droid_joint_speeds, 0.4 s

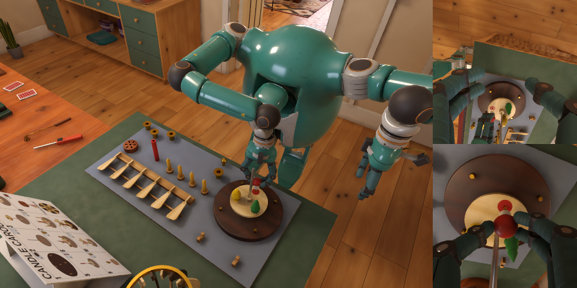R joints 102 23 -77 98 82 -83 -14, 395 95 130, 13 6 -99, -35 94 1, 22, tips 0 -21 146, 12 19 146, -12 19 147. L joints 91 96 -56 110 -69 103 49, 392 365 306, 0 0 -100, 99 17 0, 50, tips 0 34 145, 12 -33 147, -12 -33 147. Torso joints 466. Base. Camera 946 321 850, -59 -41 -69, -58 81 0

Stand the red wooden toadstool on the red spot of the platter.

[-0.07, -0.03, -0.05, -0.04, -0.03, 0.04, -0.03, 0.94, 0.000, 0.000, 0.000, 0.000, 0.000, 0.000, 0.000, 0.000, 0.000, 0.00, 0.00, 0.00, 0.00, 0.00, 0.00, 0.00, 0.60, 0.000, 0.000, 0.000, 0.000, 0.000, 0.000, 0.000, 0.000, 0.000, 0.000, 0.000, 0.000, 0.000]
